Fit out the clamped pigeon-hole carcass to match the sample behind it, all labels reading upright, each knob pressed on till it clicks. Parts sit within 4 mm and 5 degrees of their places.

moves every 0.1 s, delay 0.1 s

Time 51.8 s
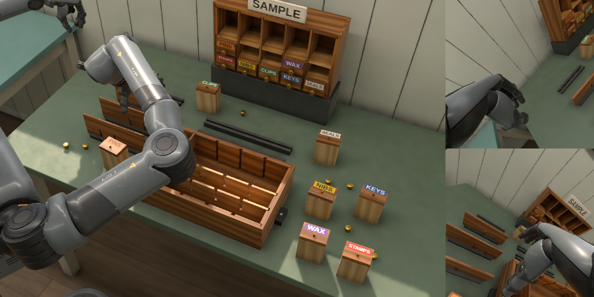C547 R433731516502600505554495584096t517487622i529606623m506607625r482607621e468683417 L378723592500600500436500423020t517471624i525435625m506435624r487460566e292693519

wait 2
Rr501487502
Rr503461495
Rr505439469
Rr504447451
Rr502472456
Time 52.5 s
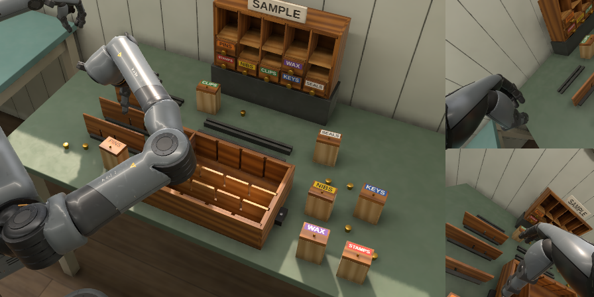C547 R433731516502600505554494584096t517487622i529606623m506607625r486567615e468683417 L378723592500600500436500423020t517471624i525435625m506435624r487460566e292693519

hold
Rr500499491
Rt500501500i500499500m500499500r500501494
R496505505t500506502i499494501m500493500
R491513513500498500500t500512502i499489501m500488500
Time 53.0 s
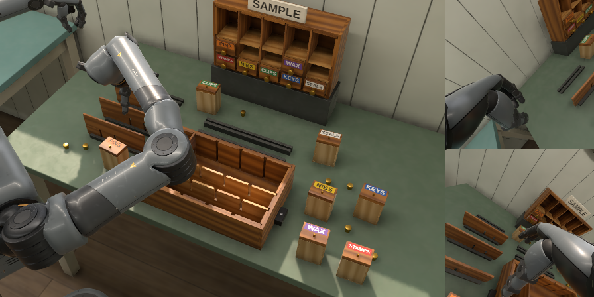C547 R433731516502600505554494584096t517487622i529606624m506607625r487539569e468683417 L378723592500600500436500423020t517471624i525435625m506435624r487460566e292693519

R485523523500496499500t500514502i499486501m500488500
R481530532500496499500t500511500i499487500m500488500
R477534536501495499500t500509499i499488500m500488500
R476535536501495499500t500509499i499489500m500488500
R477535535502495499500t500512500i499488500m500488500
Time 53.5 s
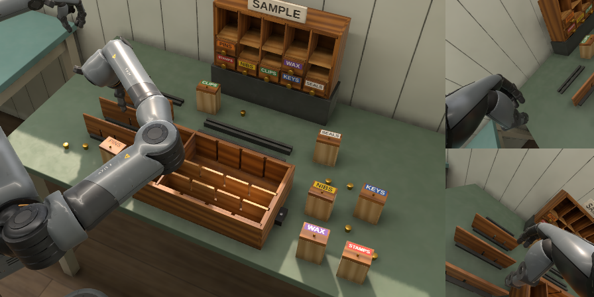C547 R424743529503600505548494587068t517504624i527587625m506590625r487540567e461689429 L378723592500600500436500423020t517471624i525435625m506435624r487460566e292693519

R478534535502495499500t500512500i499488500m500488500
R481529529502495500500t500511500i499488500m500488500
R485522522501496500500t500510500i499489500m500488500
R492512513t500509500i499494500m500495500
Rt500509500i500496500m500495500
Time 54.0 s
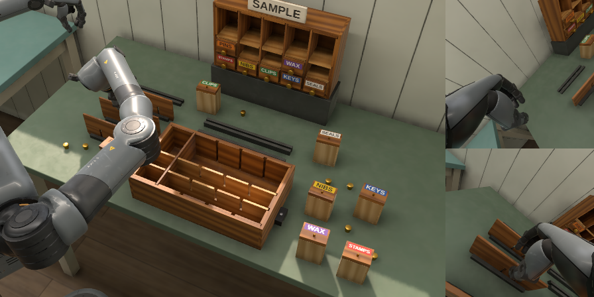C547 R413759546503600506541493591034t517520624i526569625m506571625r487540567e446698442 L378723592500600500436500423020t517471624i525435625m506435624r487460566e292693519

Rt500503499i500496499m500497499
Rt500499500i500499500m500499500
R500500500t499500500i500499500m500499500
R496502501500499500500t501512498i500495499m500495499r500500498
R492504501499498501500t500503500i500499500m500497500r500500499
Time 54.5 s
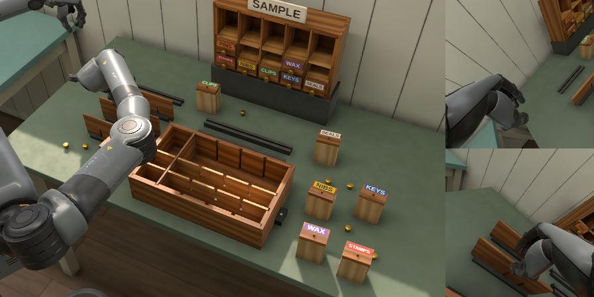C547 R413760547503600507540493591024t517525623i525564625m506567624r487540567e445699443 L378723592500600500436500423020t517471624i525435625m506435624r487460566e292693519

R493507501t500504500i500495500m500495500r500500501
R497511500t499501501m500496501r500500501
R499516499i500496500m500496500
R500519500t500503500i500495500m500495500
R500516500t500504500i500495500m500495500
